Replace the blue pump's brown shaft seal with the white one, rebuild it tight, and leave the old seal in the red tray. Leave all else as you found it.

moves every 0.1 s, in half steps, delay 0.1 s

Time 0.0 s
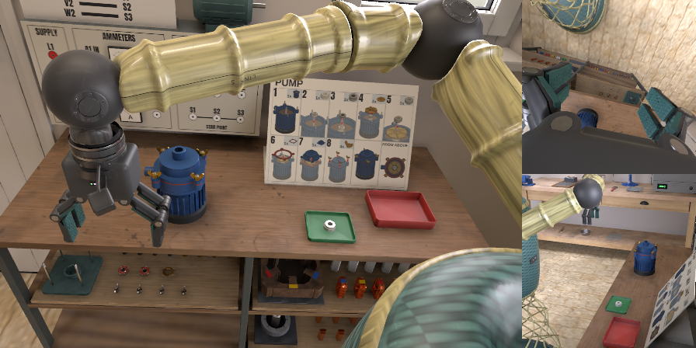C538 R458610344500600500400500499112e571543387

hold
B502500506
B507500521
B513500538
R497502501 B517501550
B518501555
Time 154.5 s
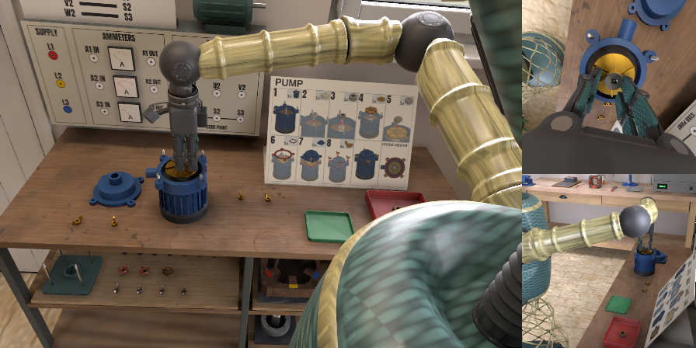C538 R471634428499600501490499599034e588561438

R449500513
R408502497
R429502485
R483502478
R553500485
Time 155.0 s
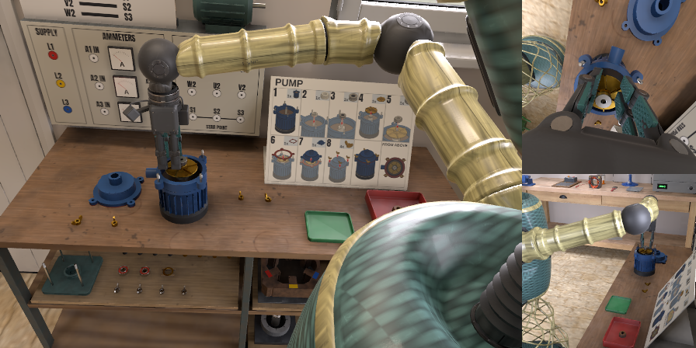C538 R459635427501600499490501599034e579562437

R592498503
R571500514
R520500522
R449500513e452512497
R405502495e410512489
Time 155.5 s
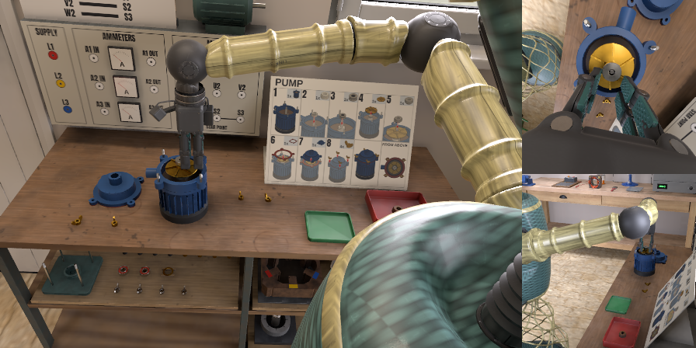C538 R471634430500600500489500599036e591561438

R428504491
R482502488
R528498495
R543496502501500502466
R527500503
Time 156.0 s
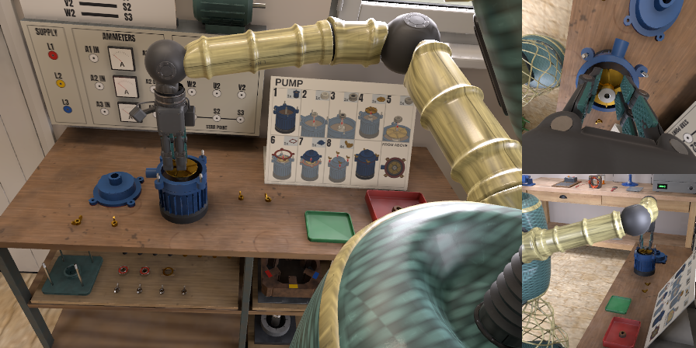C538 R464634428500600500490500599034e581562437

hold
hold
R500502500500504500500
R500502500500528500500
R500502500500554500500
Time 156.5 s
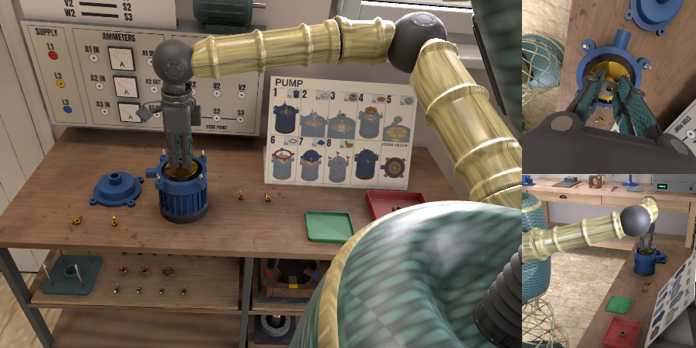C538 R465634428500600500493500600024e585561438

R500500500500574500500
R500500500500582500500
R500498500500580500500
R500498500500574500500e495484493
R500498500500550500500
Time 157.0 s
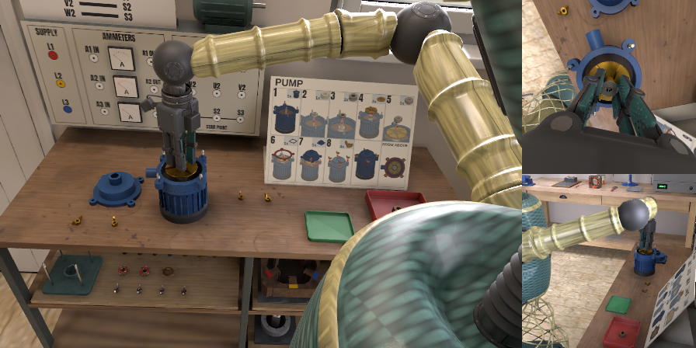C538 R466635428500600500555500584024e584556436

hold
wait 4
R500496500
hold
hold
R500496500500508500520
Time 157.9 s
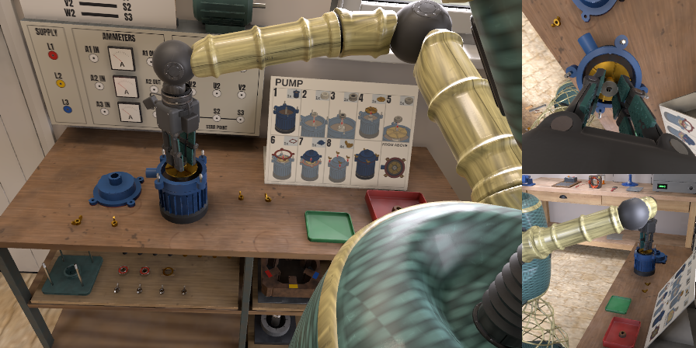C538 R466635428500600500565500576024e584555435

hold
hold
hold
hold
hold
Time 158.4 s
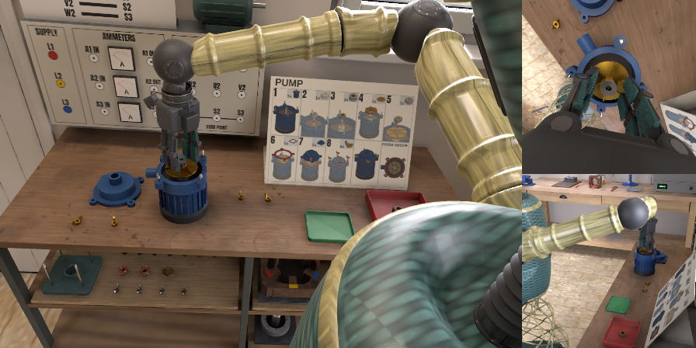C538 R466634428500600500567500574044e584555435

R499494498
R499482498
R487468502500492500500
R462454509500480500500
R432462518502468499500
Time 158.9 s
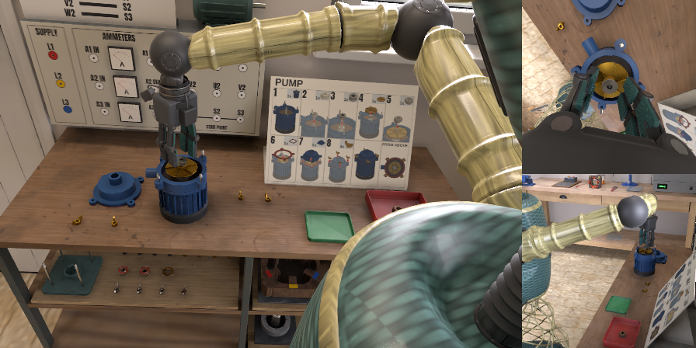C538 R463629428499600500564500577044e584554435

R402484524502456499500
R389510525500450500504
R389530525500450500500
R398548524500452500500
R405562524503454501500
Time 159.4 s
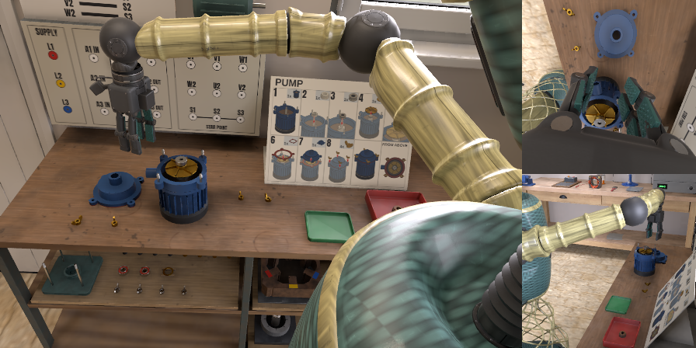C538 R437629435501600499527501596048e559560430

R420578521504460502500
R438590516502470503500
R461584510501482502500
R481566504501490502500
R494540502
